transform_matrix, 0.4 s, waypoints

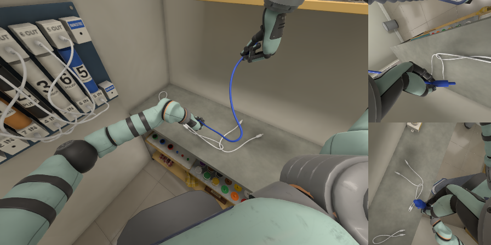R 364 -313 1356, 72 8 -68, -67 -14 -73, 0, tips 15 33 105, 16 45 106, 6 38 52. L 421 -235 1058, 59 -69 -43, 79 37 49, 0, tips 11 -36 103, 18 -50 105, 3 -42 103. Base. Head -20 48. Camera 81 -29 1492, 61 -23 -76, -34 -94 1
right matrix: 0.158 -0.670 0.725 0.364 -0.986 -0.143 0.083 -0.313 0.048 -0.728 -0.684 1.356; gripper: 0.000; thumb: 0.015 0.033 0.105; index: 0.016 0.045 0.106; middle: 0.006 0.038 0.052
left matrix: 0.183 0.788 0.588 0.421 0.627 0.367 -0.687 -0.235 -0.757 0.494 -0.427 1.058; gripper: 0.000; thumb: 0.011 -0.036 0.103; index: 0.018 -0.050 0.105; middle: 0.003 -0.042 0.103
base: 0.000 0.000 0.000
head: -0.350 0.836

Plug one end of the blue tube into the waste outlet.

right matrix: 0.385 -0.719 0.578 0.408 -0.916 -0.373 0.147 -0.287 0.110 -0.586 -0.803 1.314; thumb: 0.015 0.058 0.094; index: 0.018 0.020 0.093
left matrix: 0.340 0.796 0.500 0.409 0.694 0.147 -0.705 -0.203 -0.635 0.587 -0.503 1.145; thumb: 0.014 -0.051 0.097; index: 0.017 -0.038 0.101; middle: 0.004 -0.041 0.102
